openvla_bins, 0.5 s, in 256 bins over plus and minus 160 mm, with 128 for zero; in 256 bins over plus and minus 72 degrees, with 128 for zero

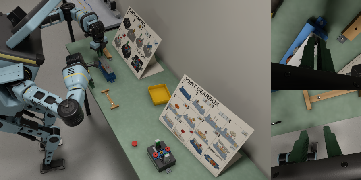R -248 -32 1488, 27 56 78, 45 65 -62, 29. L -227 -228 1703, 0 67 74, 63 -57 52, 7. Base. Camera 1184, 0 -68 -74

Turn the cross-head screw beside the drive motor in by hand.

128 128 128 128 128 128 67 128 128 128 128 127 127 52 128 128 128
